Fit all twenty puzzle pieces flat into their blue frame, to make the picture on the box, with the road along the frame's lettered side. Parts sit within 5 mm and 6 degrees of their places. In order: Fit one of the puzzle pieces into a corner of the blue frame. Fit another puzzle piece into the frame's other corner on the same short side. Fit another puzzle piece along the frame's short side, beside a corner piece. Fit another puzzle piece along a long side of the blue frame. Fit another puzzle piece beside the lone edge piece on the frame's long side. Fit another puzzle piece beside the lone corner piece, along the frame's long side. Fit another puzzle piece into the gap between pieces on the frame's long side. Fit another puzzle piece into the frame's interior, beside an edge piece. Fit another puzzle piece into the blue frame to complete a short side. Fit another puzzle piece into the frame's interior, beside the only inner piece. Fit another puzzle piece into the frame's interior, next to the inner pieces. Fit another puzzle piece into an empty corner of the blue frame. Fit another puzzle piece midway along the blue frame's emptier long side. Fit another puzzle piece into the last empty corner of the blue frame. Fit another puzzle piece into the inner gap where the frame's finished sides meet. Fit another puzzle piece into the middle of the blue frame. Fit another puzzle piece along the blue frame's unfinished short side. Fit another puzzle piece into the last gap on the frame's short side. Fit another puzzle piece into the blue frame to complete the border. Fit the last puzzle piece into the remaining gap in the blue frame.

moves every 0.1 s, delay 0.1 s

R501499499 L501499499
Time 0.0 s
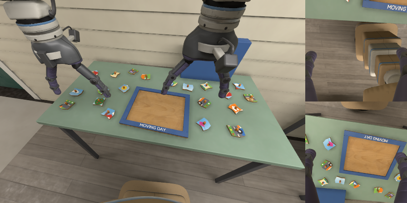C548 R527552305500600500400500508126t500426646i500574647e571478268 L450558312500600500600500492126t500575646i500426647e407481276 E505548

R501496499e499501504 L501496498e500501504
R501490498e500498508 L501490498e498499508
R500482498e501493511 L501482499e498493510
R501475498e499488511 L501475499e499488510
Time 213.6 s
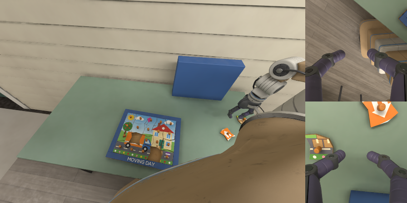C552 R617637335499600499400499505035t500474646i500525647e629539291 L400573258501600500587499548035t500526646i500474646e382492207 E469552

R548498505500518499500e499500504
R531499503501512498500
R514499501
R504498499
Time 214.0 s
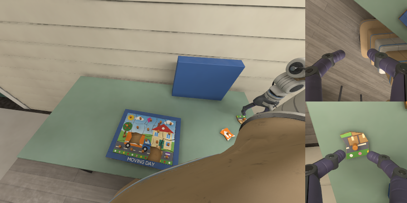C552 R634638336499600500404499527035t500474646i500525647e629540291 L400574258501600500588499548035t500526646i500474646e382492207 E469552

R500498499500500499500
hold
hold
hold
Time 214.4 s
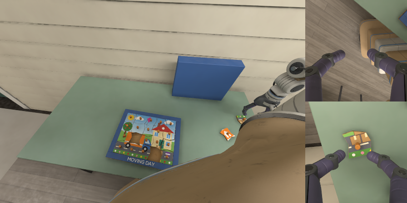C552 R635638337500600500404500528035t500474646i500525647e629540291 L400574258501600500588499548035t500526646i500474646e382492207 E469552

hold
R499498499
R498498499
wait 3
R499509500t500506500i500494500
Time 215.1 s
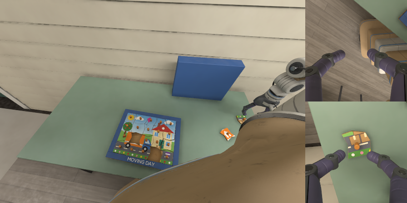C552 R634638337500600500404500528035t500474646i500525647e629540291 L400574258501600500588499548035t500526646i500474646e382492207 E469552

R499520501
R499524502t500506500i500494500
R499521501t500506500i500494500
R500513499t500506500i500494500
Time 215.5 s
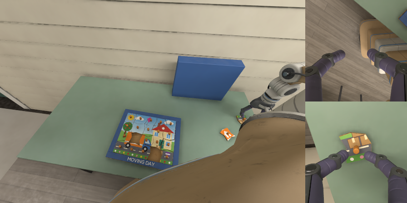C552 R634645337500600499404500528024t500480646i500520647e627541295 L400574258501600500588499548035t500526646i500474646e382492207 E469552

R500506498t500506500i500494500
R500501498t500506500i500494500
Rt500506500i500494500
Rt500502499i500498499
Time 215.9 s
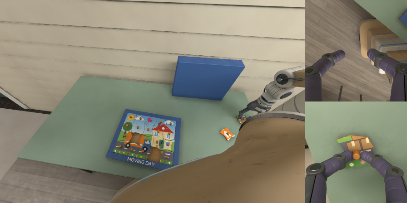C552 R634649337500600500404500528010t500487646i500514647e626541298 L400574258501600500588499548035t500526646i500474646e382492207 E469552

Rt500504498i500493497
Rt500505497i500492496
Ri500491497
hold
Rt500505498i500492497
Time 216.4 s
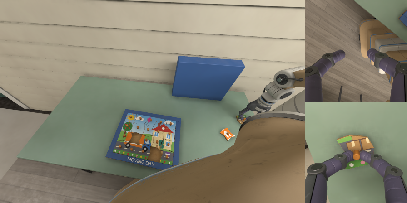C552 R634649337500600500404500528008t500488646i500513647e626541298 L400574258501600500588499548035t500526646i500474646e382492207 E469552

hold
hold
R500492499
R498486498500499500500
R491479498501495500500
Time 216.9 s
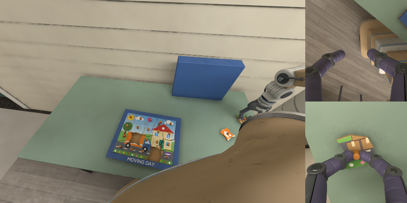C552 R634647337500600500404500528008t500488646i500512647e626541297 L400574258501600500588499548035t500526646i500474646e382492207 E469552

R481475496501489500500
R464477494500479500500
R449482491500470500500
R440490489500464500500
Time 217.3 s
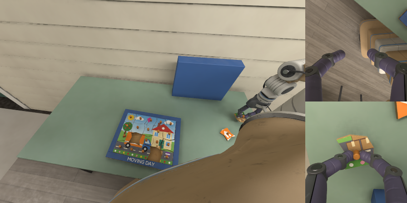C552 R623639336500600501400500506008t500488646i500512647e629539291 L400574258501600500588500548035t500526646i500474646e382492207 E469552

R437495487499462501500
R436498485499462501500
R435499483500461501500
R436499482500460501500
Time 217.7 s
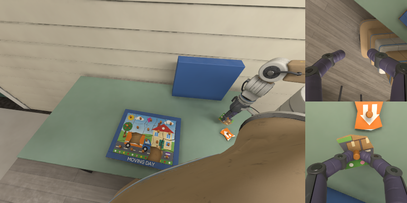C552 R598637331500600501411501454008t500488646i500512647e628538295 L400574258501600500588500548035t500526646i500474646e382492207 E469552

R438498481499461500500
R439498479499462500500
R438498478500461501500
R439499476500461501500e449506553
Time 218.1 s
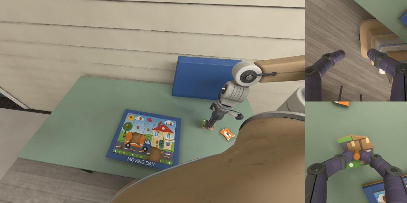C552 R573637323501600500449501414008t500488646i500512647e619540311 L400574258501600500588500548035t500526646i500474646e382492207 E469552

R438499475500461500500e434508556
R441498475500462500500e425508549
R440498471499461500500
R441498470499461500500
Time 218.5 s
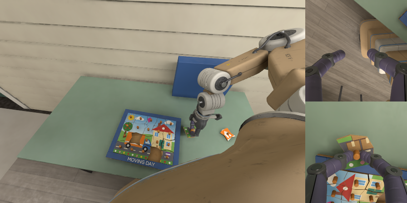C552 R548637313500600501503501400008t500488646i500512647e594543333 L400574258501600500588500548035t500526646i500474646e383492207 E469552

R441498469500461500500e402502518
R442498468500461501500e404497504
R443498467500461500500e408492493
R445499466499462500500e418493482
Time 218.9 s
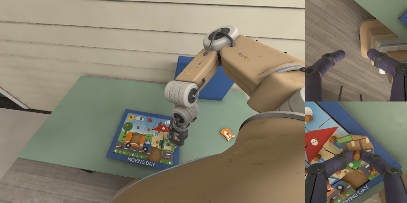C552 R524637301500600501555501417008t500488646i500512647e555545341 L400574258501600500588499548035t500526646i500474646e383492207 E469552

R450499468500465500500e433497478
R463502475500473501500e455502480
R476505483500483501500
R490505492499492501500
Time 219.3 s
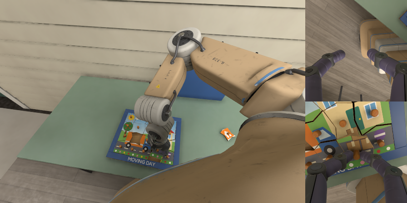C552 R506638290500600501586500448008t500488646i500512647e526544333 L400574258501600500588499548035t500526646i500474646e383492207 E469552

hold
hold
hold
hold
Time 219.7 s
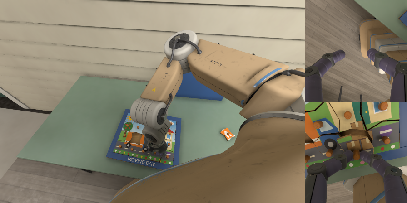C552 R504639289500600500588500452008t500488646i500512647e524545331 L400574258501600500588499548035t500526646i500474646e383492207 E469552

hold
R503499500
hold
R503499500
R502499500
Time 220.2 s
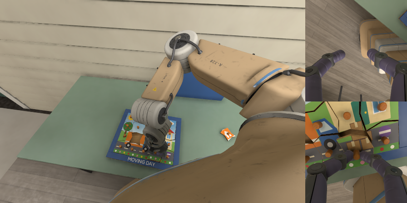C552 R504639289500600500588500452008t500488646i500512647e524545331 L400574258501600500588499548035t500526646i500474646e383492207 E469552

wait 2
R501500500
R501503500501500500500
R501504501
R501505501
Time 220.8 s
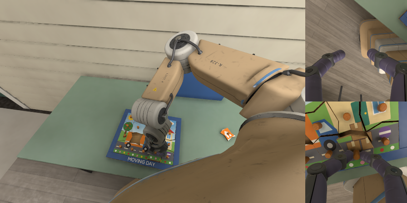C552 R504640289500600500588500452008t500488646i500512647e524545331 L400574258501600500588499548035t500526646i500474646e383492207 E469552

R501505501
R501505500500500500500
R501504500
R501504500
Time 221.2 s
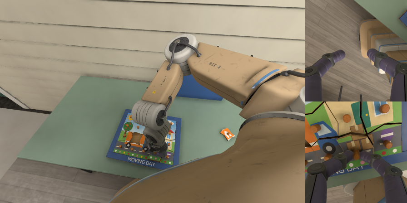C552 R504642290500600501588500452008t500488646i500512647e524547331 L400574258501600500588499548035t500526646i500474646e383492207 E469552

R501505500
R501505499
R501505499
R502505500
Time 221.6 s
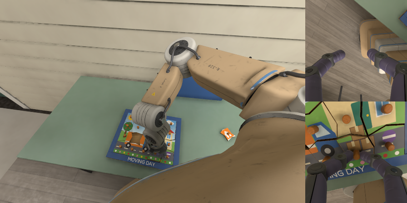C552 R504645290500600500588500452008t500488646i500512647e525549331 L400574258501600500588499548035t500526646i500474646e383492207 E469552

R502504500
R501502500
hold
hold
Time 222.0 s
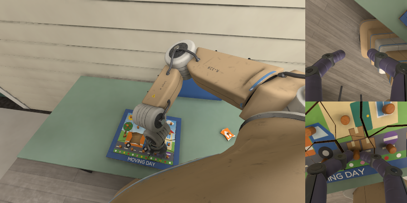C552 R505647290500600500588500452008t500488646i500512647e525551331 L400574258501600500588499548035t500526646i500474646e383492207 E469552

hold
Rt500502499i500497499
Rt500499500i500501500
Rt500497500i500502500
R501499499t500495500i500504500
Rt500487500i500512500
Rt500489500
Ri500508500
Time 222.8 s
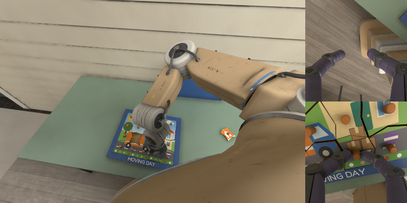C552 R504647290500600500588500452020t500482646i500518647e525551331 L400574258501600500588499548035t500526646i500474646e383492207 E469552

hold
hold
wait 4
R501498500
R501493500
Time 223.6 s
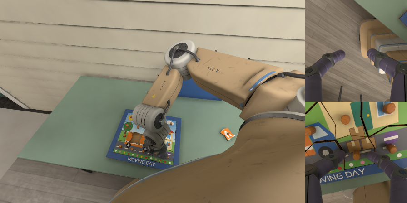C552 R504647290500600500588500452035t500474646i500526647e525551331 L400574258501600500588499548035t500526646i500474646e383492207 E469552

R502487500
R506481503500501500500
R513476509500503500500
R526480521499505500500
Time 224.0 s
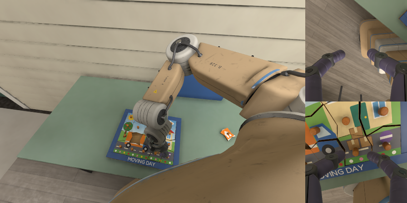C552 R506641291500600501587500451035t500474646i500526647e526548332 L400574258501600500588499548035t500526646i500474646e383492207 E469552

R541490531499507500500
R553498536500509500500
R559500536500510500500e584492514
R561499533500511500500
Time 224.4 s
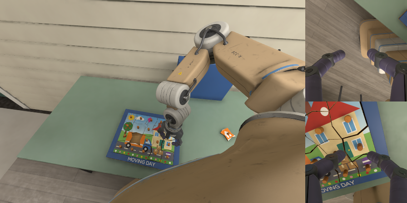C552 R523637304500600500581500442035t500474646i500526647e547542340 L400574258501600500588499548035t500526646i500474646e383492206 E469552

R562499529500511500500
R565499524500511500500e600501474
R568499521501511499500
R570499516501512499500
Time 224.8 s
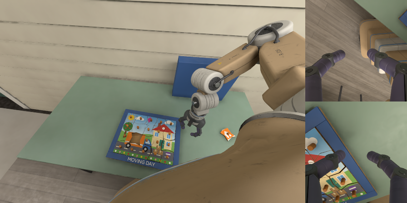C552 R549637315499600499571500430035t500474646i500526647e586540336 L400574257501600500588499548035t500526646i500474646e383492206 E469552

R569499510500512499500
R569499505500511500500
R570499501501511500500
R567499496501510499500
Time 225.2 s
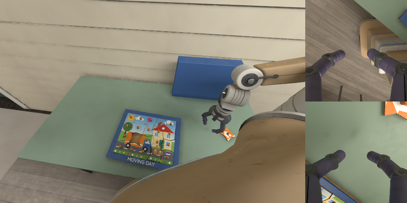C552 R577638319499600499559500419035t500474646i500526647e619540311 L400574258501600500588499548035t500526646i500474646e382492207 E469552

R565499492500509499500e525501436
R551499492500507499500e516501451
R535499493501506499500
R518498496
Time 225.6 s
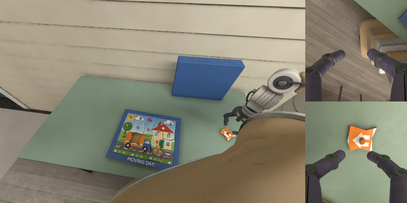C552 R601638317499600500549500413035t500474646i500526647e631540285 L400574258501600500588499548035t500526646i500474646e382492207 E469552

R507498498
hold
R499499499
Rt500502500i500496500
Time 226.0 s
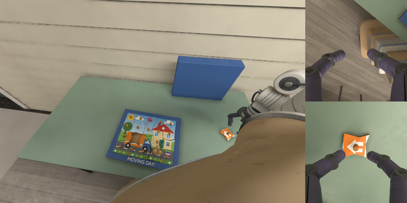C552 R604638317500600500547500412035t500474646i500526647e632539281 L400574258501600500588499548035t500526646i500474646e382492207 E469552

R497507498t500505500i500494500
R495517497t500505500i500494500
R496523497t500505500i500494499
R497523497t500505500i500494499
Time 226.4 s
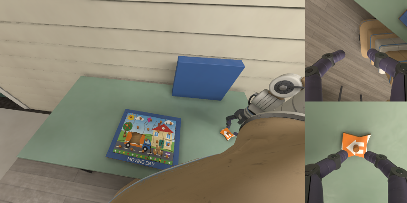C552 R603643316500600500547500412025t500479646i500520647e631540283 L400574258501600500588499548035t500526646i500474646e382492207 E469552

R498516498t500505500i500494500
R499508498t500505500i500495500e498499508
Rt500505500i500495500e498497506
Rt500505500i500495500
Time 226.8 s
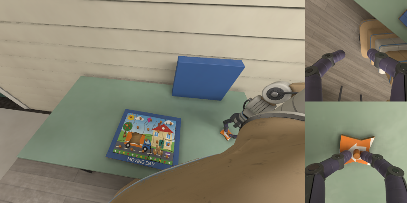C552 R602649316500600500547500412012t500485646i500514647e630541288 L400574258501600500588499548035t500526646i500474646e382492207 E469552

Rt500505500i500495500
R500499499t500502499i500495498
Rt500504498i500493497
hold
Rt500506498i500492497
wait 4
R499498498
R498498498
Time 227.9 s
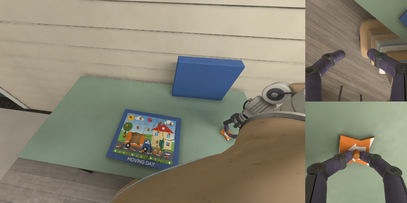C552 R602649316500600500547500412008t500488646i500512647e630540288 L400574258501600500588499548035t500526646i500474646e382492207 E469552

hold
hold
hold
R500493499
R498486499
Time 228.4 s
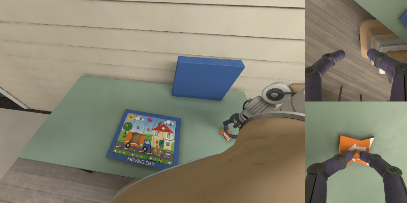C552 R602649316500600500547500412008t500488646i500512647e630540288 L400574258501600500588499548035t500526646i500474646e382492207 E469552

R492479500500501500500
R482476501500503500500
R465477504500506500500
R450483506500508500500
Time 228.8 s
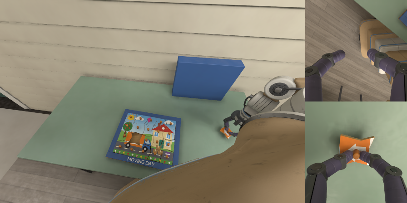C552 R598642316500600500546500411008t500488646i500512647e630539287 L400574258501600500588499548035t500526646i500474646e382492207 E469552

R440490507500509500500
R437496505499510500500
R436498503499511500500
R437498502500511500500
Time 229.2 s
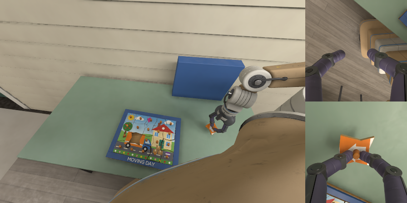C552 R576638319500600500535500406008t500488646i500512647e620540309 L400574258501600500588500548035t500526646i500474646e382492207 E469552

R436498500500511500500e432502558
R437498498500510501500e428500547
R437498497500510501500e425500536
R437498496500510500500
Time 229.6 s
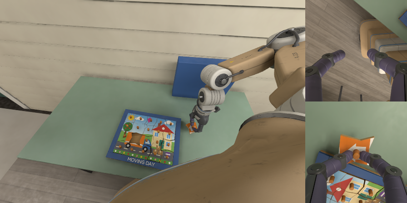C552 R550638320500600500520500402008t500488646i500512647e594541333 L400574258501600500588500548035t500526646i500474646e383492207 E469552

R437498494500511500500
R437499492500511501500
R438499490500510501500
R439498489500510501500
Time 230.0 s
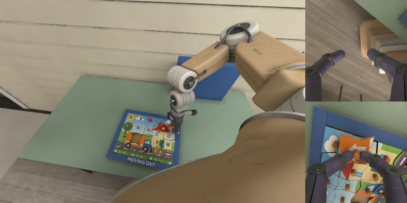C552 R524638318501600500505500400008t500488646i500512647e563542341 L400574258501600500588499548035t500526646i500474646e383492207 E469552

R439498488500510501500e439501490
R439498487500510501500
R440498486500510501500
R445499485500509501500
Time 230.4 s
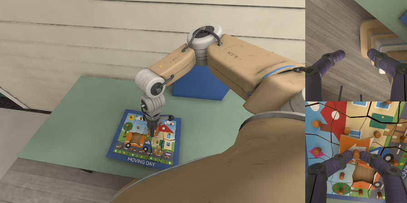C552 R498638313501600500491500400008t500488646i500512647e538543338 L400574257501600500588499548035t500526646i500474646e383492207 E469552

R459503488500507501500
R475506492500504501500
R490504497
R498501499
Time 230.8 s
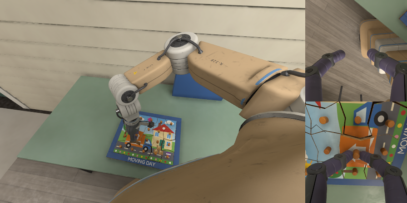C552 R481639309501600499481500402008t500488646i500512647e523546330 L400574257501600500588499548035t500526646i500474646e383492207 E469552

hold
hold
hold
hold
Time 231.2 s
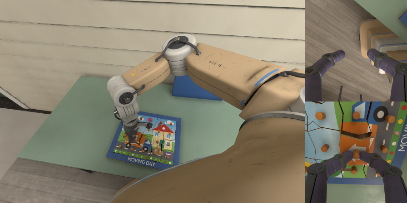C552 R479639309500600500480500402008t500488646i500512647e522546330 L400574257501600500588499548035t500526646i500474646e383492207 E469552

R502499500
R503499501
hold
hold
hold
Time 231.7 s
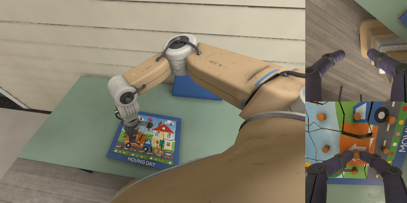C552 R480640309500600500481500402008t500488646i500512647e522546330 L400574257501600500588499548035t500526646i500474646e383492207 E469552

R501500499
R501502500501501500500
R501504500
R501505500500501500500
R501505500500501500500
